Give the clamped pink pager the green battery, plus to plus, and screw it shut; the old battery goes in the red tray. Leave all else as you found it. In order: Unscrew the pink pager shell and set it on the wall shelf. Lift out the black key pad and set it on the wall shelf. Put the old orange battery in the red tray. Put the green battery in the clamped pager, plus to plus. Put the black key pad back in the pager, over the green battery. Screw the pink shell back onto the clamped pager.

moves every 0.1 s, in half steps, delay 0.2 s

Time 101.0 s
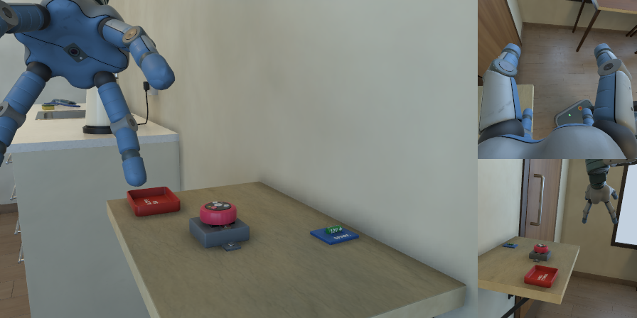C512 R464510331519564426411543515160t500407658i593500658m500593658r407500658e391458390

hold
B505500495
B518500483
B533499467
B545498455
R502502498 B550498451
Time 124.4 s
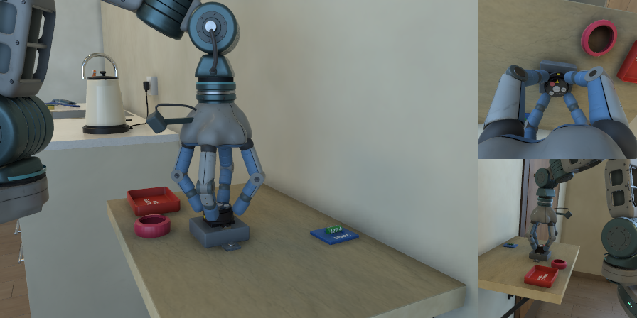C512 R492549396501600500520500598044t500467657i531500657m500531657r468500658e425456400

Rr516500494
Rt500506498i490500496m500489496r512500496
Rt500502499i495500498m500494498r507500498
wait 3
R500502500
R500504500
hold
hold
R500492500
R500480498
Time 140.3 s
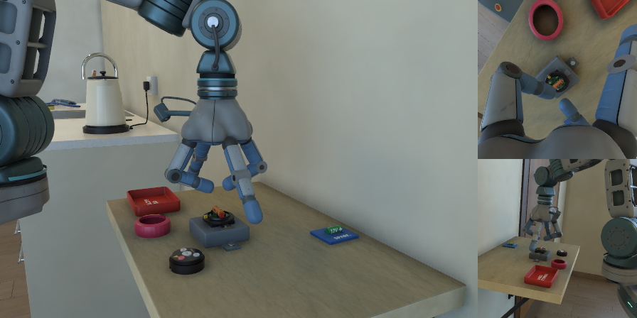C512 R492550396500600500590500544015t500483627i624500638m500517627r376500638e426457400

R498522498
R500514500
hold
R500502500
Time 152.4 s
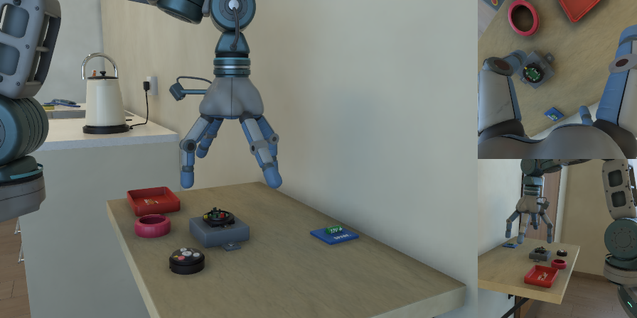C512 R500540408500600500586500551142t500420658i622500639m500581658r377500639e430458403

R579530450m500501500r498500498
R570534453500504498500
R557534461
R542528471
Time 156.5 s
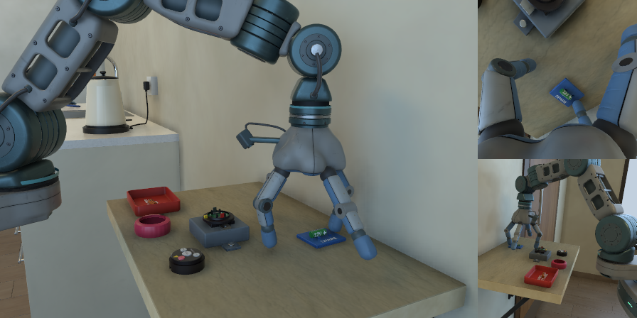C512 R526557389499600500587501548099t500439658i624500638m500558657r376500638e458469393

R511500506t500512500m500488500
R509500505t500513500m500488500
R509500505t500513500m500488500
R507500503t500513500m500501500
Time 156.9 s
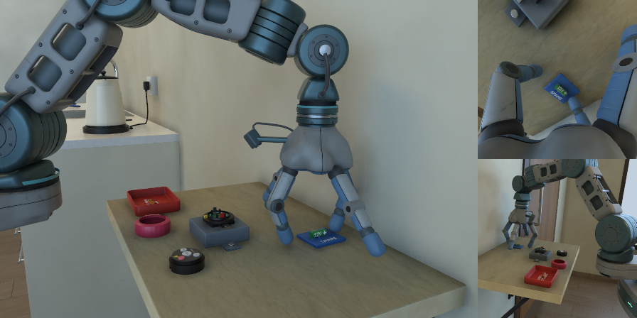C512 R529557391500600500587500549071t500454658i624500638m500544657r376500638e460471393

R505500503t500503499i500500501m500495499
R504500501t500505498i498500502m500489497r503500502
Rt500505498i494500505m500486497r506500505
R502500502t500504501i501500500m500498501r499500499
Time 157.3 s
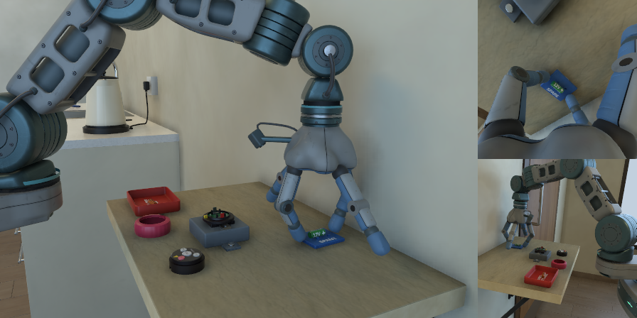C512 R531557392500600500587500549050t500468658i624500638m500537657r376500638e461472393

Rt500499501m500503501
Rt500502500i501500500m500498500r499500499
Rt500505500i501500499m500497501r498500499
Rt500504500m500497501
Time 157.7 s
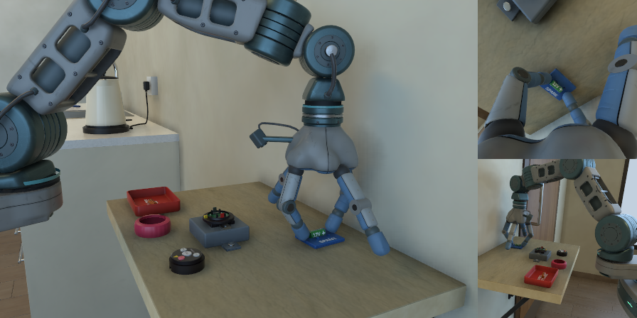C512 R531557392500600500587500549039t500471657i623500639m500529657r377500639e462472393

Rt500504500m500498501
Rt500499500m500496500
Rm500495500
Rm500495500
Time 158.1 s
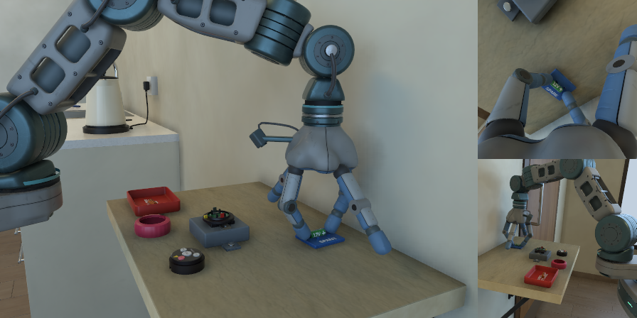C512 R531557392500600500587500549033t500475657i624500639m500526657r376500638e462472393

Rm500495500
Rm500495500
Rm500495500
Rm500495500
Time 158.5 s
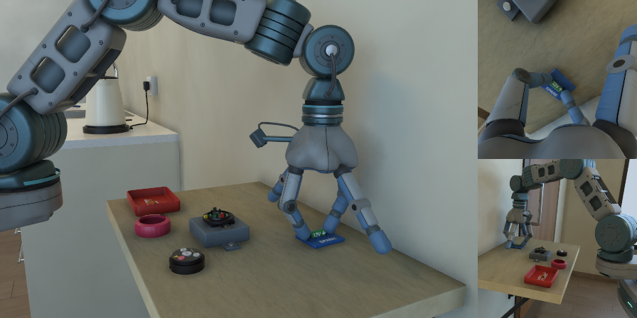C512 R531557392500600500587500549029t500474657i624500638m500522658r376500638e462472393

Rm500494500
Rm500494499
Rt500503499m500495497
Rt500506498i498500502m500491495r503500503
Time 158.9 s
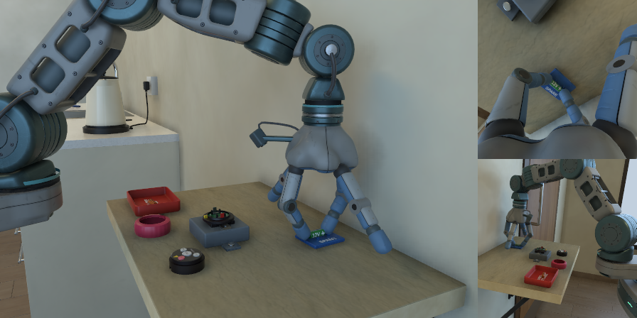C512 R531557392501600500587500549026t500473657i624500638m500518658r376500638e462472393

Rt500509496i493500506m500488493r507500506
Ri493500506m500489494r507500506
Rt500508497i493500506m500488494r507500506
Ri493500505r507500505
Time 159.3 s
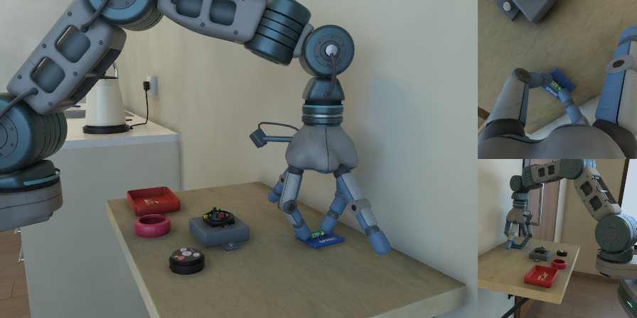C512 R531557392500600500587500549023t500475657i622500640m500516657r378500640e462472393

Ri493500505r507500505
Ri493500505r507500505
R500498500t500508497i493500505r507500505
R500490500i493500504m500487494r507500505
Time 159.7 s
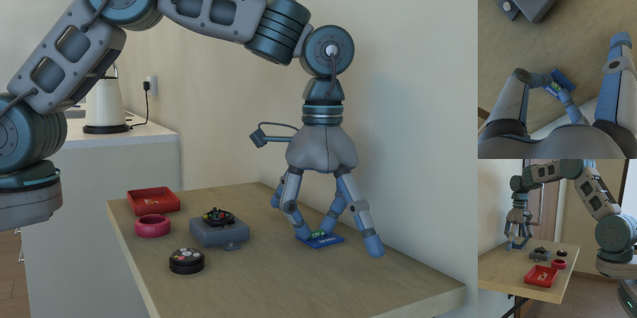C512 R531557392500600500587500549022t500475657i614500647m500516657r386500646e462472393

R498480500500502500500i497500502r504500503
R494468499500514500500m500487493r501500500
R486462500500526500500i498500501r497500498e481492507
R472460502500544500500i499500501
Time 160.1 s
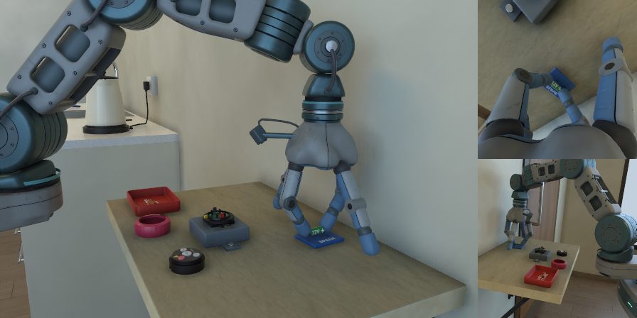C512 R531555392500600500587500549022t500475657i605500652m500516657r394500652e461471393

R460464506500556500500
R454472505500562500500
R450478505500564502500i503500498r499500499
R448482506500564502500i504500497
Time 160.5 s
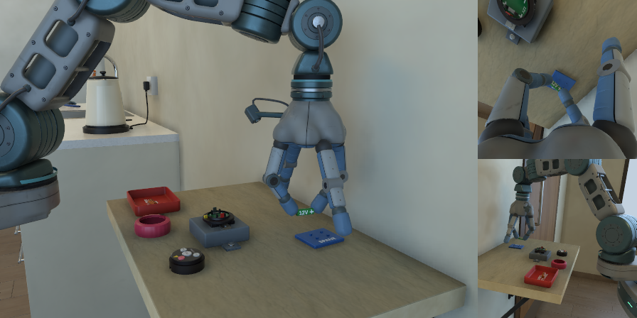C512 R526547392501600500598499522022t500475657i605500653m500516657r392500651e455468395

R446486506500564500500
R446490504500564500500
R446492506500564500500
R446496506500562502500
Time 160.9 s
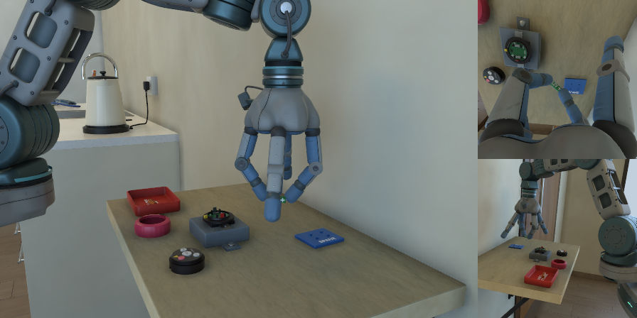C512 R515544393500600500597500475022t500475657i608500651m500516657r391500650e444463397

R444498506500562502500
R444500504500564502500
R446502504500562500500
R450510505500550500500
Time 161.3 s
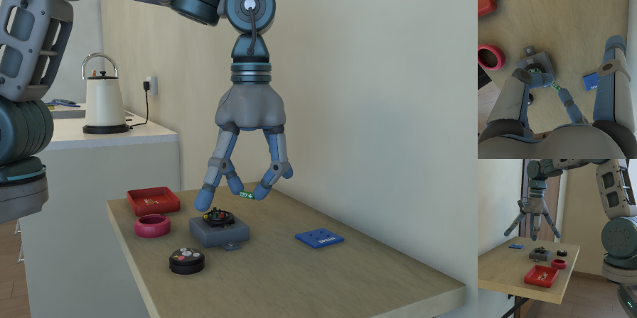C512 R504543395500600500576500435022t500475657i609500650m500516657r391500650e433460400

R458516504500536502500
R476518502500520502500
R494518499
R500512500
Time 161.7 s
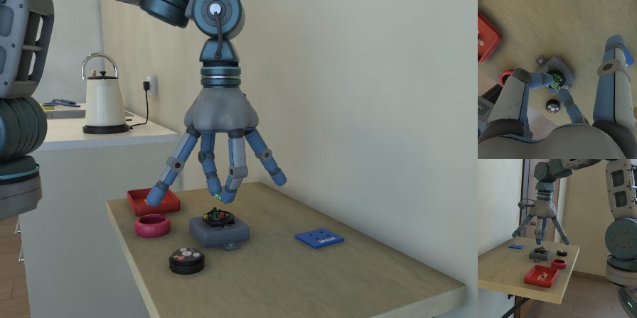C512 R494544396501600500549500413022t500475657i609500650m500516657r391500650e424457401

hold
hold
hold
R504502497
R505502495
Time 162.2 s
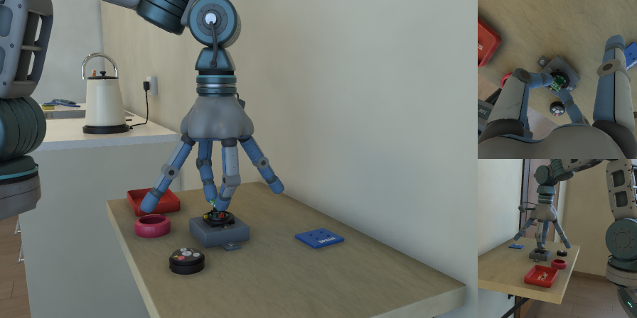C512 R492547395500600500544500410022t500475657i609500650m500516657r391500650e424457401

R506506497
R502508500
R500510500
R500510500
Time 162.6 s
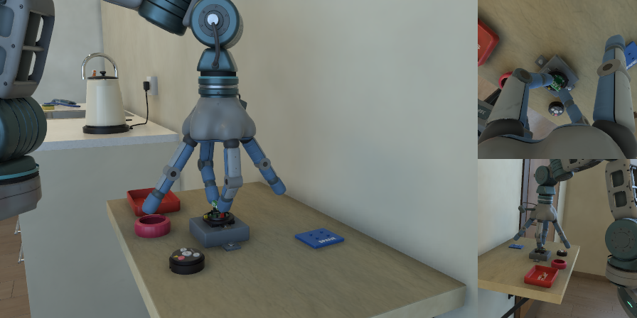C512 R493548395500600500544500410022t500475657i609500650m500516657r391500650e425458401

R500512500
R500512500
R498512500
R498516500
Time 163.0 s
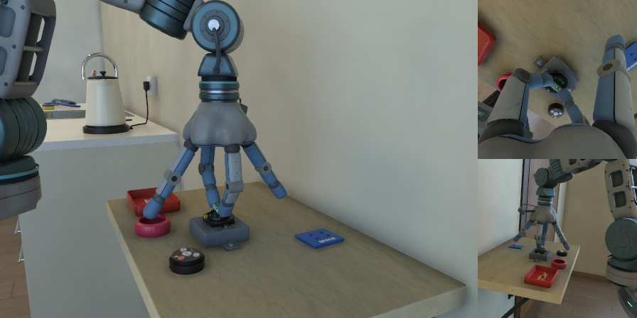C512 R493549395500600500544500410022t500476656i609500650m500517657r391500650e426458401

R498518500
R500500500
hold
Rt500507498i501500499m500488495r499500499
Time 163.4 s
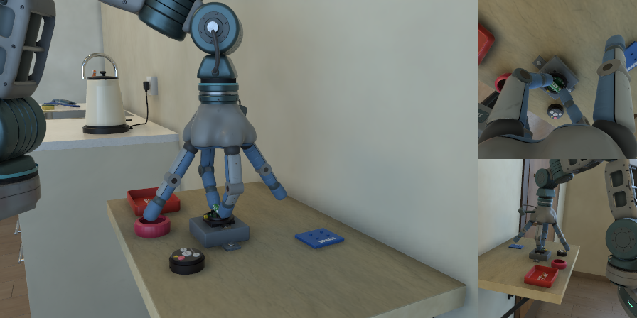C512 R493550395501600500544500410022t500475656i609500650m500516656r391500650e426458401

hold
Rt500508497m500486494
hold
R500500500
hold
